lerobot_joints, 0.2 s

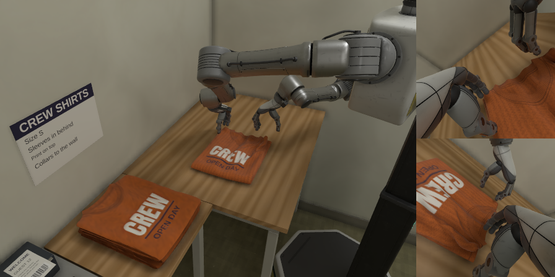R joints 28 22 -66 115 9 -89 62, 470 0 94, -15 -5 -99, 95 27 -16, 78, tips 11 4 134, 25 98 135, 7 98 135, -12 99 131. L joints 73 41 -107 87 100 -13 -22, 647 103 71, 0 -1 -100, -32 95 -1, 59, tips 12 -13 134, 25 -88 135, 7 -89 136, -11 -89 131. Torso joints 855. Base. Camera -167 1043 854, 57 -59 -56, -72 -70 0
{"right_j1.pos": 27.8, "right_j2.pos": 22.1, "right_j3.pos": -66.4, "right_j4.pos": 114.7, "right_j5.pos": 9.3, "right_j6.pos": -89.1, "right_j7.pos": 62.1, "right_grip.pos": 75, "right_thumb_x.pos": 10.9, "right_thumb_y.pos": 3.5, "right_thumb_z.pos": 133.6, "right_index_x.pos": 24.6, "right_index_y.pos": 97.6, "right_index_z.pos": 135.4, "right_middle_x.pos": 6.6, "right_middle_y.pos": 97.8, "right_middle_z.pos": 135.4, "right_ring_x.pos": -11.8, "right_ring_y.pos": 98.5, "right_ring_z.pos": 131.3, "left_j1.pos": 73.3, "left_j2.pos": 40.6, "left_j3.pos": -107.2, "left_j4.pos": 86.5, "left_j5.pos": 100.1, "left_j6.pos": -13.5, "left_j7.pos": -22.2, "left_grip.pos": 57, "left_thumb_x.pos": 12.4, "left_thumb_y.pos": -13.2, "left_thumb_z.pos": 134.5, "left_index_x.pos": 24.6, "left_index_y.pos": -88.4, "left_index_z.pos": 135.3, "left_middle_x.pos": 6.8, "left_middle_y.pos": -88.8, "left_middle_z.pos": 135.7, "left_ring_x.pos": -11.4, "left_ring_y.pos": -89.3, "left_ring_z.pos": 131.4, "t1.pos": 855.1, "forward.pos": 0.0, "left.pos": 0.0, "turn_left.pos": 0.0}

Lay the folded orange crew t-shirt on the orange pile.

{"right_j1.pos": 29.3, "right_j2.pos": 21.4, "right_j3.pos": -65.4, "right_j4.pos": 114.2, "right_j5.pos": 15.3, "right_j6.pos": -91.7, "right_j7.pos": 59.8, "right_grip.pos": 75, "right_thumb_x.pos": 11.2, "right_thumb_y.pos": 3.5, "right_thumb_z.pos": 133.6, "right_index_x.pos": 24.6, "right_index_y.pos": 97.8, "right_index_z.pos": 135.4, "right_middle_x.pos": 6.5, "right_middle_y.pos": 97.6, "right_middle_z.pos": 135.4, "right_ring_x.pos": -11.7, "right_ring_y.pos": 98.7, "right_ring_z.pos": 131.3, "left_j1.pos": 71.8, "left_j2.pos": 39.8, "left_j3.pos": -106.4, "left_j4.pos": 85.0, "left_j5.pos": 100.1, "left_j6.pos": -13.6, "left_j7.pos": -23.4, "left_grip.pos": 57, "left_thumb_x.pos": 12.4, "left_thumb_y.pos": -13.3, "left_thumb_z.pos": 134.5, "left_index_x.pos": 24.6, "left_index_y.pos": -88.5, "left_index_z.pos": 135.4, "left_middle_x.pos": 6.8, "left_middle_y.pos": -88.3, "left_middle_z.pos": 135.6, "left_ring_x.pos": -11.3, "left_ring_y.pos": -89.0, "left_ring_z.pos": 131.4, "t1.pos": 855.1, "forward.pos": 0.0, "left.pos": 0.0, "turn_left.pos": 0.0}
